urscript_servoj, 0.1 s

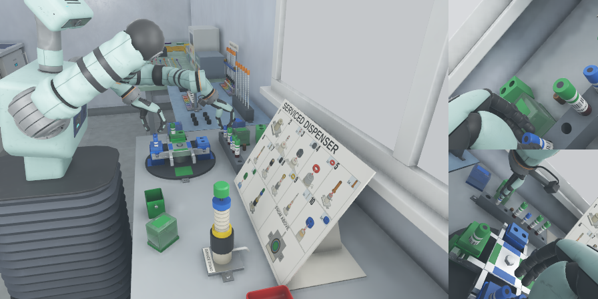R joints 130 32 -92 135 -134 107 -69, 334 1 132, 2 4 -100, 97 -24 1, 27, tips 13 19 104, 18 60 106, 4 58 105. L joints 81 43 -60 96 78 -101 101, 596 84 82, 0 0 -100, -100 -4 0, 11, tips 12 -26 105, 18 -50 105, 3 -49 105. Torso joints 203. Base. Camera 384 -1005 544, 17 88 -45, 98 -19 -1
servoj([2.2694, 0.5553, -1.5986, 2.3584, -2.3386, 1.8647, -1.1994]) # right
rq_move(168) # right
set_thumb([0.013, 0.019, 0.104]) # right
set_index([0.018, 0.060, 0.106]) # right
set_middle([0.004, 0.058, 0.105]) # right
servoj([1.4210, 0.7450, -1.0548, 1.6787, 1.3614, -1.7607, 1.7649]) # left
rq_move(221) # left
set_thumb([0.012, -0.026, 0.105]) # left
set_index([0.018, -0.050, 0.105]) # left
set_middle([0.003, -0.049, 0.105]) # left
set_torso([0.203])
set_base([0.000, 0.000, 0.0000])

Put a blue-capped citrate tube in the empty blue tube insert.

servoj([2.3237, 0.6229, -1.5363, 2.3270, -2.1940, 2.0115, -1.1817]) # right
rq_move(68) # right
set_thumb([0.013, 0.001, 0.104]) # right
set_index([0.018, 0.078, 0.105]) # right
set_middle([0.004, 0.077, 0.105]) # right
servoj([1.4227, 0.7451, -1.0544, 1.6790, 1.3631, -1.7623, 1.7657]) # left
rq_move(255) # left
set_thumb([0.013, -0.033, 0.102]) # left
set_index([0.017, -0.046, 0.104]) # left
set_middle([0.003, -0.049, 0.104]) # left
set_base([0.000, 0.000, -0.0001])
